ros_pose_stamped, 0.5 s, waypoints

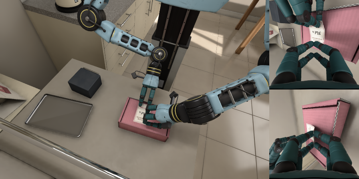R 351 0 94, 75 7 -65, -65 -5 -76, 0, tips 18 -6 130, 19 5 129, -19 5 129, -19 -5 130. L 421 36 121, -2 -58 -81, -10 81 -58, 0, tips 18 6 130, 19 -8 130, -19 -7 130, -19 6 130. Base. Camera 684 50 666, -56 -17 -81, -37 93 5
right_pose: {position: {x: 0.3508, y: 0.0003, z: 0.0938}, orientation: {x: -0.669, y: 0.615, z: -0.281, w: 0.309}}
right_gripper: {position: 0.0000}
right_thumb: {thumb_x: 0.0184, thumb_y: -0.0055, thumb_z: 0.1298}
right_index: {index_x: 0.0186, index_y: 0.0048, index_z: 0.1292}
right_middle: {middle_x: -0.0186, middle_y: 0.0053, middle_z: 0.1293}
right_ring: {ring_x: -0.0186, ring_y: -0.0050, ring_z: 0.1305}
left_pose: {position: {x: 0.4206, y: 0.0358, z: 0.1211}, orientation: {x: 0.044, y: -0.952, z: 0.304, w: 0.023}}
left_gripper: {position: 0.0000}
left_thumb: {thumb_x: 0.0182, thumb_y: 0.0055, thumb_z: 0.1303}
left_index: {index_x: 0.0186, index_y: -0.0078, index_z: 0.1302}
left_middle: {middle_x: -0.0186, middle_y: -0.0072, middle_z: 0.1299}
left_ring: {ring_x: -0.0186, ring_y: 0.0059, ring_z: 0.1301}
base: {forward: 0.0000, left: 0.0000, turn_left: 0.000}

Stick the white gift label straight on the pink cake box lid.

right_pose: {position: {x: 0.3509, y: 0.0002, z: 0.0937}, orientation: {x: -0.670, y: 0.615, z: -0.280, w: 0.308}}
right_gripper: {position: 0.0004}
right_thumb: {thumb_x: 0.0185, thumb_y: 0.0124, thumb_z: 0.1197}
right_index: {index_x: 0.0186, index_y: -0.0201, index_z: 0.1140}
right_middle: {middle_x: -0.0186, middle_y: -0.0188, middle_z: 0.1143}
right_ring: {ring_x: -0.0186, ring_y: 0.0248, ring_z: 0.1103}
left_pose: {position: {x: 0.4085, y: 0.0036, z: 0.0772}, orientation: {x: 0.036, y: -0.935, z: 0.352, w: -0.013}}
left_gripper: {position: 0.0003}
left_thumb: {thumb_x: 0.0182, thumb_y: 0.0040, thumb_z: 0.1296}
left_index: {index_x: 0.0186, index_y: -0.0046, index_z: 0.1288}
left_middle: {middle_x: -0.0186, middle_y: -0.0040, middle_z: 0.1285}
left_ring: {ring_x: -0.0186, ring_y: 0.0028, ring_z: 0.1287}
base: {forward: 0.0002, left: -0.0001, turn_left: 0.000}
